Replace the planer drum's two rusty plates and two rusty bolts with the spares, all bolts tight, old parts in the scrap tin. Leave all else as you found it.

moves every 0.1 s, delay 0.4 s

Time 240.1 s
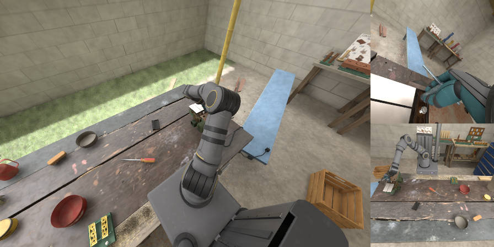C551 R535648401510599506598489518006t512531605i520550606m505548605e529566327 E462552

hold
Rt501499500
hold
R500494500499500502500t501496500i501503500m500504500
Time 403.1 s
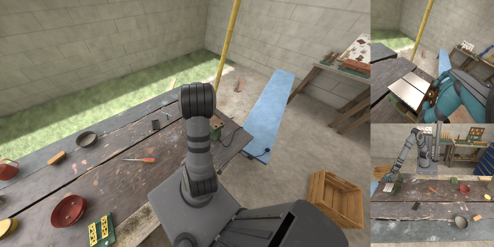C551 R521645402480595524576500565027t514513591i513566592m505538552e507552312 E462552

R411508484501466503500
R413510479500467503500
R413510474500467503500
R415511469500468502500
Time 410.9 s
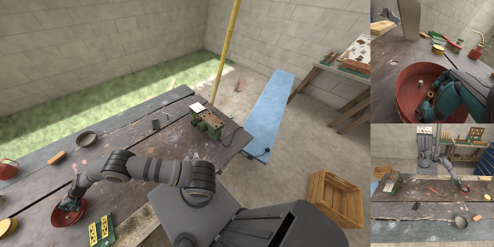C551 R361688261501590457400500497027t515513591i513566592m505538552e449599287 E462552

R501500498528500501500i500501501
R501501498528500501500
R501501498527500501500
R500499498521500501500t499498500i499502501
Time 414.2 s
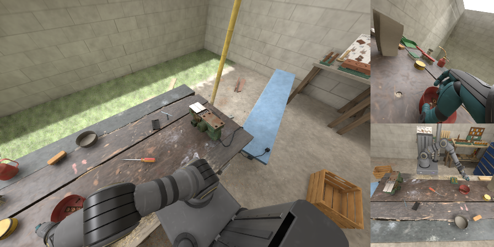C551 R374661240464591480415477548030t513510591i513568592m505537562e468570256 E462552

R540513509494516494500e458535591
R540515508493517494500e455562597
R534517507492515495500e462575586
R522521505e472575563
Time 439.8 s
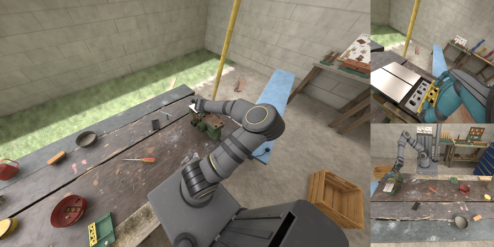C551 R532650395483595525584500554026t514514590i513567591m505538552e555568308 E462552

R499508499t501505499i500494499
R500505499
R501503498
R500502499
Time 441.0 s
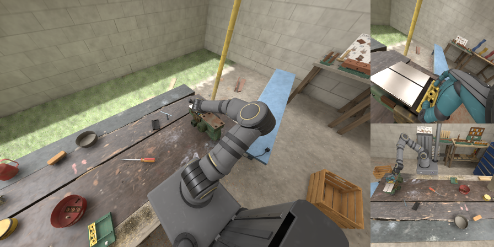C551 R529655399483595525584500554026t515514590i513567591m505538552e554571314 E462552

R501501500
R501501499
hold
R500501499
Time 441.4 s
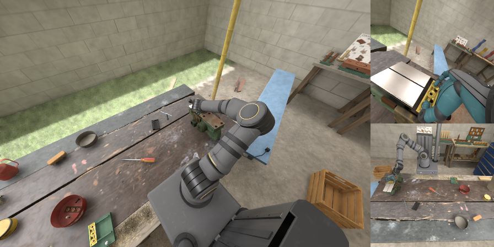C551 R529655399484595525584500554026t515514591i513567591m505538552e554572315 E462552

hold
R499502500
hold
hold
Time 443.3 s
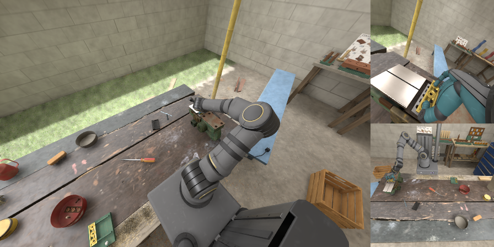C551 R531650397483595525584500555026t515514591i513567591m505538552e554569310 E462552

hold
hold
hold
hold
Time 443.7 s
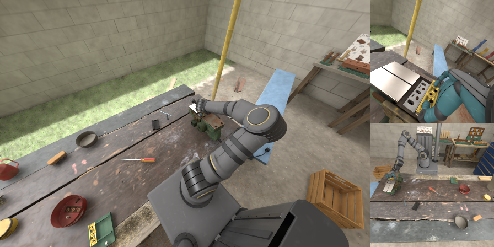C551 R533650393482595525583501556026t514514591i513567592m505538552e556567306 E462552

hold
R495500507
R491501513500501500500
R488503518
R488506519
R491510514500501500500
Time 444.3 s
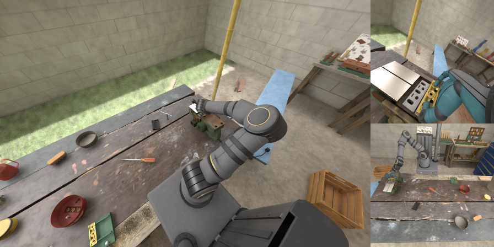C551 R533650393482595524583501556026t514514591i513567592m505538552e556567306 E462552

R494512508
R498511503
R500508500
R500505498
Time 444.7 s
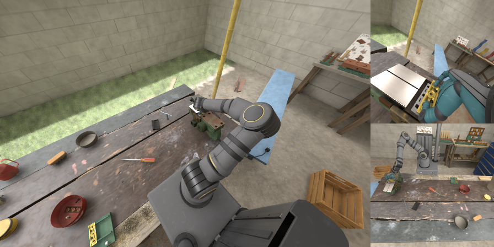C551 R530651398482595524583501555026t514514591i513567592m505538552e554569311 E462552

R500503498
R500502499
hold
R499501501
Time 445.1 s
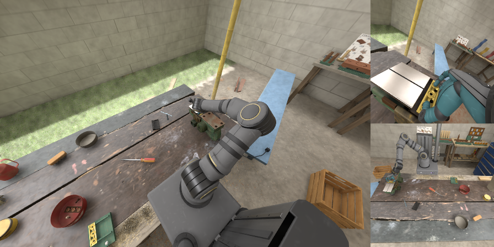C551 R529654399482595525584501555026t514514591i513567592m505538552e554571314 E462552

R499502502
R498502502
hold
R499501502
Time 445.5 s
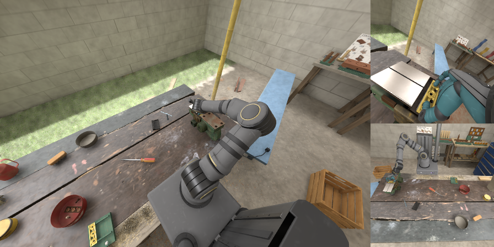C551 R529655399483595525584501555026t514514591i513567592m505538552e554571314 E462552

R500501501
hold
R501501500
R501501499
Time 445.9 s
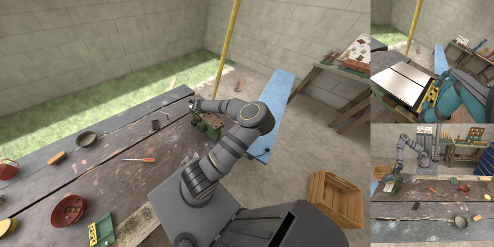C551 R529655399483595525584501555026t514513591i513567592m505538552e554572315 E462552

hold
R500501499
hold
R499501500
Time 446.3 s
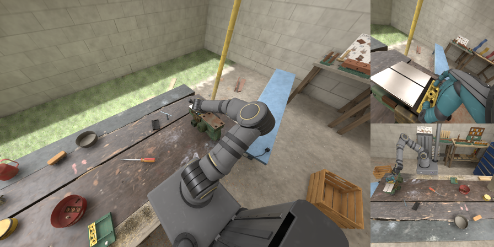C551 R529655399483595525584501555026t514513591i513567591m505538552e554572315 E462552

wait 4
R499502501500500500500
hold
hold
hold
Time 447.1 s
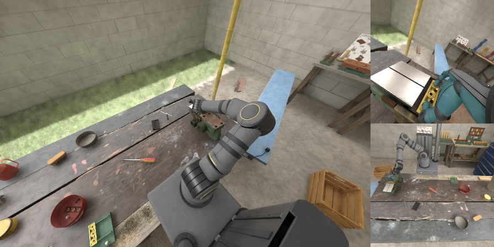C551 R529655399483595525584501555026t514513591i514567591m505538552e554572314 E462552

R499501501493500495500e497504508
R499501501486500491500t500504499i500496499
R498501502481500488500t500501500i500499500
R498501502478500486500t500499500i500501500
R498501502477500485500t499499500
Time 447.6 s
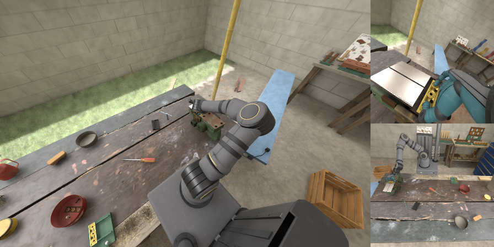C551 R529655399483595525584501555026t514513591i514567591m505538552e554572315 E462552

R497501502476500485500
R497501502476500485500
R497502502477500486500e477518529
R498501501483500489500
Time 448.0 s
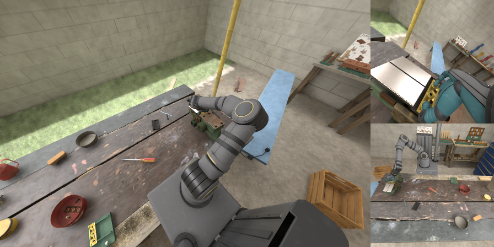C551 R530656399493599510584500554027t514513591i514567591m505538552e551573320 E462552

R499500501i500501501
R499498500495500497500
R500496500i499501502
R499493501t501500500
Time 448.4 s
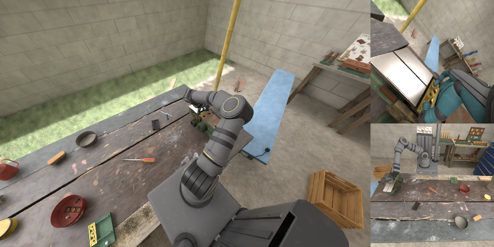C551 R530655399509599486584500554027t513513591i514567591m505538552e543576328 E462552

R499489501i499501501
R499486502t500499500i500499499m500499504
R499485502m500498506
R499489502t499499500m500499507
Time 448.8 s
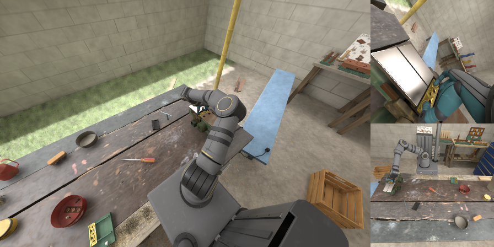C551 R529655399514596478584500554028t513513591i514568591m505538552e541579331 E462552

R499493501m500500505
Rm500500504
hold
Rm500500502
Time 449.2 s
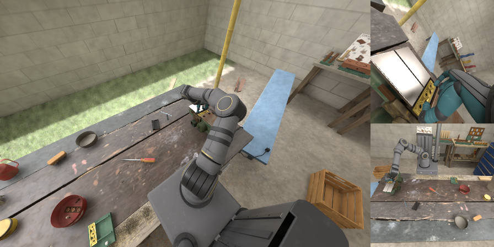C551 R529652399514596477584500554028t514512591i513568592m506537555e540577331 E462552

hold
hold
hold
hold
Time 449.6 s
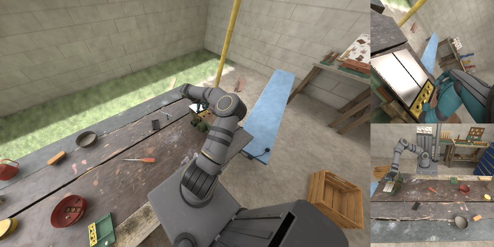C551 R529650399514596477584500554028t513512591i513567591m505536562e540577330 E462552

hold
R494489495500498500500t501505500i501495500
R485478490501495500500t501511500i501489500
R467471484502488501500t501511500i501488500e498478484
R449472482503481502500t501509500i500495500e495478484
R432482485503475503500i501495500e491484492
R421494489502471503500t500501500i500499500e485492501
R414503490502469503500t499494499i501495499m500500499e481498509
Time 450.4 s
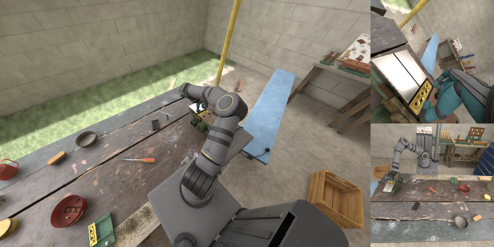C551 R527647398515597478583500556018t514517591i514561591m505537562e540575329 E462552

R412508489502469503500t500496500i500499500m499500500e478502512
R412509484502470503500t500501500e476504514
R413510479501471503500t500503500i500499500e474505514
R414510474501471503500t500501500i500500501m500500501e472505514
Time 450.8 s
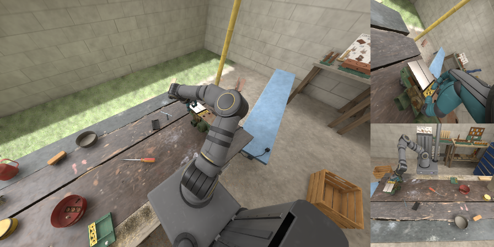C551 R507641394517597485566500575009t514524591i515555591m505537562e537569326 E462552

R416510469500471503500t500500499i500499500e471506513
R418510464500472503500t500503499i500497499m501500499e470506511
R420510459500472503500t501502500i500500499m501500500e468507510
R423510455500473503500i500501500e467507509
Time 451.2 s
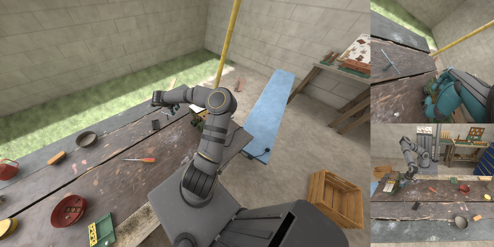C551 R481644389518598493539500592010t514523591i515554591m505536562e530570330 E462552

R426510451500473503500m500500501e466507508
R429510446500473503500e465507506
R433510442499473502500e463508505
R437510438499474502500e463508502
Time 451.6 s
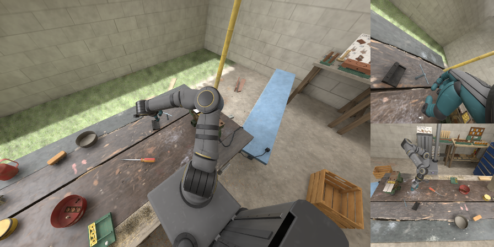C551 R457647378517599498511500599007t514524590i515553591m506536562e521572334 E462552

R440510434499474502500e462508500
R444510431499474502500e462508498
R448509428499473502500e461508496
R453510424499473502500e462508494
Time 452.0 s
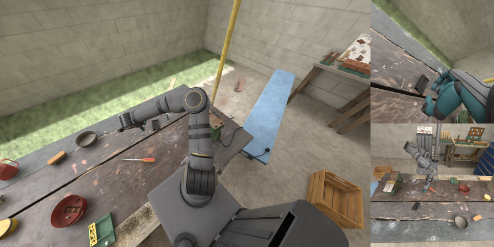C551 R435650362515599502483500598008t515524590i515554591m505536563e510574336 E462552

R458510422499473502500e462509492
R463510419499473502500e462509490
R467509418498473502500e463509488
R473510415498473502500e464509486
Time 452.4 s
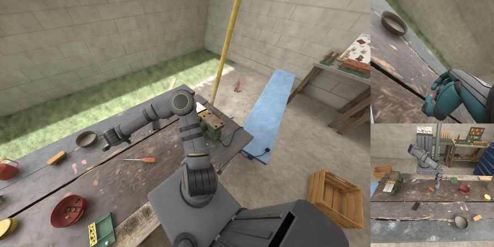C551 R418653341512599505457500590008t515524590i515554591m505536563e498576335 E462552

R479510414498473502500e465509484
R485510413498473502500e466509482
R490509412498473502500e466509480
R496509412497472501500e468509479
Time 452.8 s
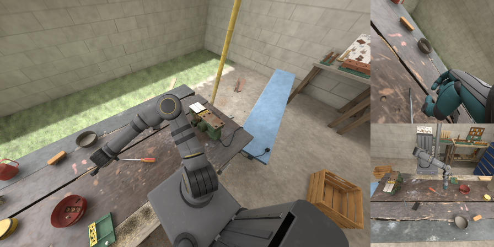C551 R407657317509599507433500574008t515524590i515554591m505536563e487579333 E462552

R501509411497472501500e469510478
R507509412497471501500e471510477
R513510413497471501500e472510476
R519512414496470501500e474511476
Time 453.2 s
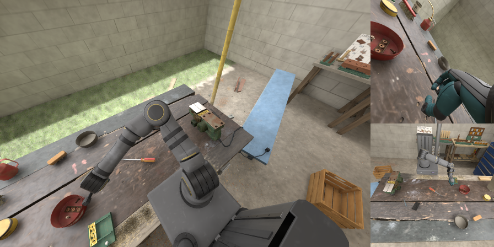C551 R402660290505600508415500553008t515524590i515554591m505536563e476581327 E462552

R524516417496470501500e475513476
R527525425495471501500e476519476
R528533435495473500500e478522478
R526534449496478500500e481523482
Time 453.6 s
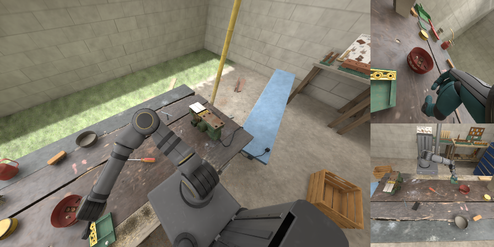C551 R404663264502600506403500525008t515524590i515554591m505536563e467585320 E462552

R521529462496482500500
R514519476
hold
R504504496
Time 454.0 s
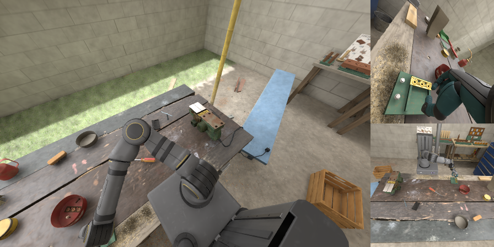C551 R412670241500600503400500496008t515524590i515554591m505536563e459589313 E462552

hold
hold
hold
hold
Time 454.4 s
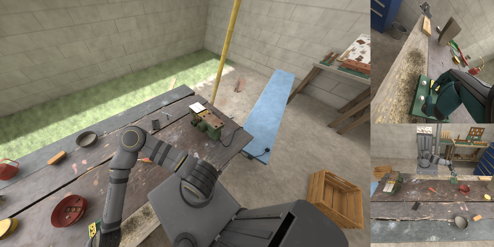C551 R416677233500600500401500484008t515524590i515554591m505536563e456594309 E462552

hold
R501499501
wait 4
R501499501
hold
hold
R501500501500504500500
R501501502500509500500
R501503502500515500500
R501505502500519500500
R501505502500522500500
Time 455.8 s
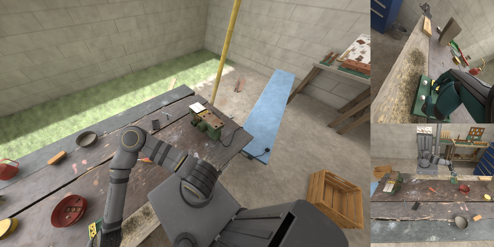C551 R416677233500600500401500483008t515524590i515554591m505536563e456595309 E462552

R501506502500523500500
R501505502500523500500
R501505502500523500500
R501505501500520500500
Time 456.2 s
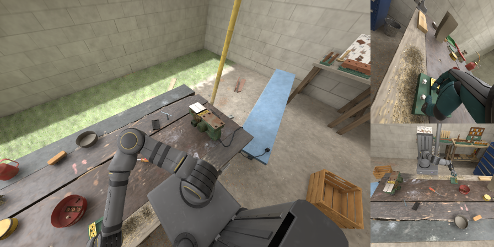C551 R416678233500600500400500495008t515524590i515554591m505536563e454596307 E462552

R501505501501516500500
R500509502
R500512502
R500511501500502500500
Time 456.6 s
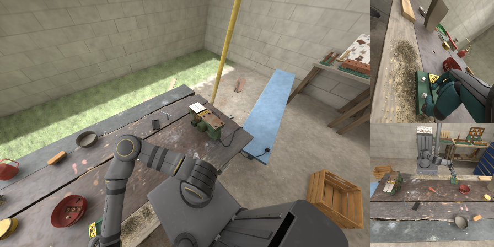C551 R417680234501600499402501519008t515524590i515554591m505536563e452599302 E462552

R501507501e499507499
Re500504502
Rt500503500i500497500
Rt500505500i501495500
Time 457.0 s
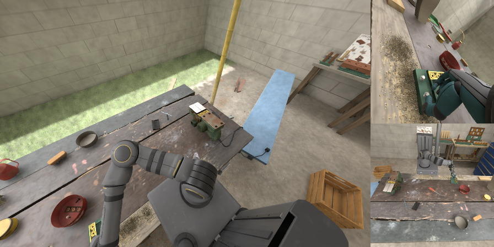C551 R417682234501600500405501532008t515524590i515554591m505536563e450601298 E462552

hold
Ri501495500
Ri500495500
Rt500497500i499500500
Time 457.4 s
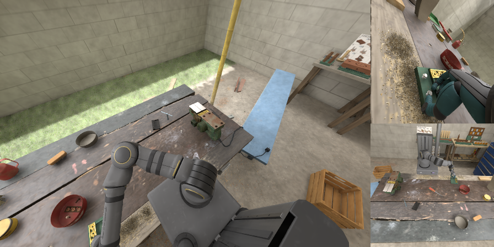C551 R417684234501600500406501533008t515525590i515554592m505536563e450602298 E462552

Rt500499499i500498499m500500499
Rt500501498m500500497
Rt500503499i501497499
Rm500500497
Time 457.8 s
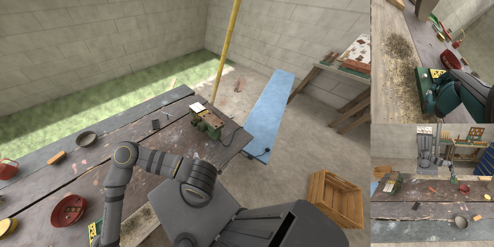C551 R417683234501600500406501533001t515528591i516549592m505536563e450602298 E462552

Ri500497499m500500497
hold
Rm500500498
hold
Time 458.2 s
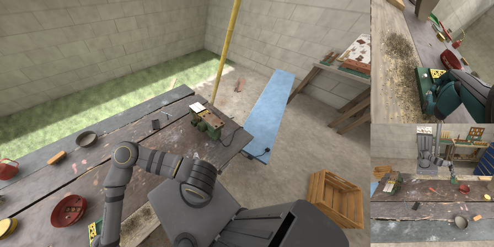C551 R417684234501600500406501533002t515528590i516548591m506536560e450602298 E462552

Rm500501499
Ri500498499m500500499
Rt500501500i500499500m499500500
Rt500499500i500501500m500499501
Rt500498500i500502500m500500501
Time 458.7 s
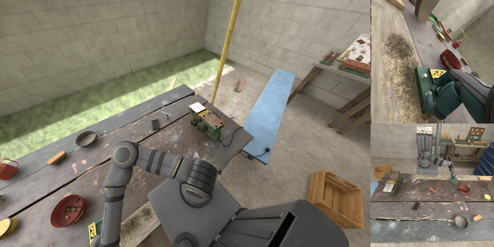C551 R417684234501600500406501533002t515528590i515547591m506537557e450602298 E462552

Rt500497500i500503500
Rt500497500i500503500
Ri499505500m500500502
Rt500499500m500500503
Rm500500504
hold
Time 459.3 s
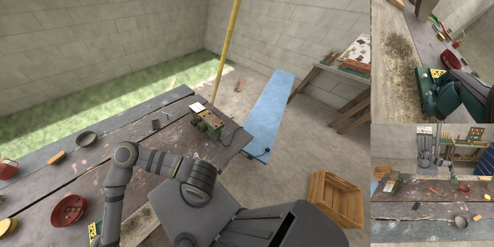C551 R417684234501600500406501533004t515526590i515549592m505537557e450602298 E462552

Rm500500502
hold
hold
R500499500
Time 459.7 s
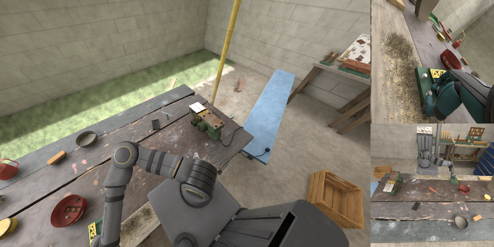C551 R417684234501600500406501533008t515524590i515554592m505536560e450602298 E462552

R499499499t500503500i500497500
Rt500505500i501495500
hold
Ri501495500
Ri500495500
Rt500496500i500497500
Rt500499499i500498499
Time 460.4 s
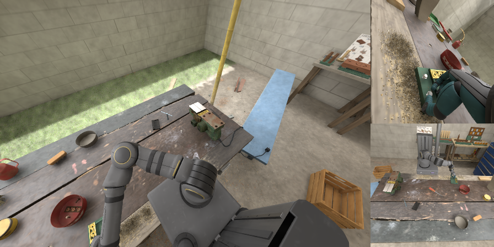C551 R416684233501600500406501533005t515526590i515552592m505536562e450602298 E462552

Rt500501498i500499498m500500498
Rt501503499i501497499m500500497
hold
Rm500500497
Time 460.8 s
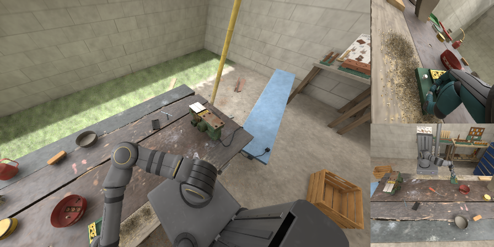C551 R416683233501600500406501533002t514527591i515548592m505536562e450602298 E462552

Rt500503499i500497498
Rm500500498
Rm500500498
hold
